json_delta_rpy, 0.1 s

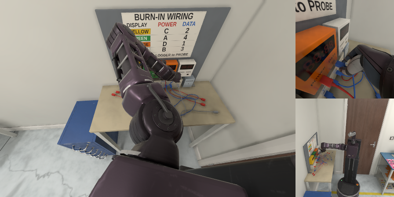R 6 -651 142, 19 -55 -81, -95 -31 -2, 5, tips 11 26 105, 13 49 106, 6 38 53, -9 36 47, -18 35 43. Base. Head -78 52. Camera 66 -77 609, 13 -60 -79, -98 -21 0

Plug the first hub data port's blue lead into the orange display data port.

{"arm": {"grip": 0.00}}
